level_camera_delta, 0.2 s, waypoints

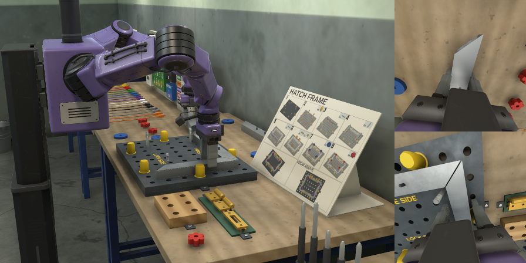R 29 499 1422, 0 100 0, 33 0 -94, 54. L -30 529 2000, 0 100 -1, -98 0 -18, 40. Base. Camera 1384, 0 27 96, 100 1 0

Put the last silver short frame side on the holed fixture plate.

R501454482501509499500 L485444466501518500490 B500500500
